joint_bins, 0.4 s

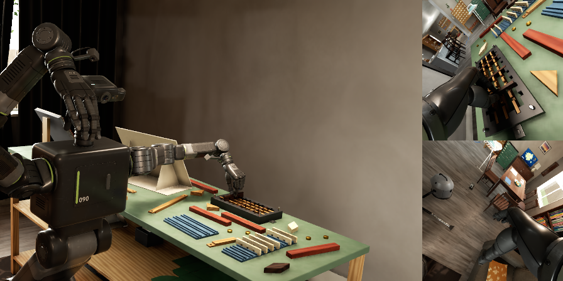R joints 136 44 -69 80 -91 115 -144, 420 -272 1363, 0 0 -100, 100 0 0, 96, tips 15 -12 123, 21 106 124, 4 106 125, -13 107 122, -28 104 102. L joints 107 126 -92 53 119 -82 -81, 42 780 921, 8 5 -100, -99 9 -7, 0, tips 15 -38 125, 16 -56 126, 6 -44 70, -10 -41 62, -22 -40 56. Torso joints 264. Base. Camera 1371 -877 1572, -66 73 -19, 73 68 7

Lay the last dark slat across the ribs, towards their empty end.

128 128 128 128 128 128 128 255 128 128 128 128 128 128 128 128 128 128 128 128 128 128 128 130 120 124 113 131 119 126 0 127 128 128 128 128 128 128 128 128 128 128 128 128 128 128 128 128 128 128
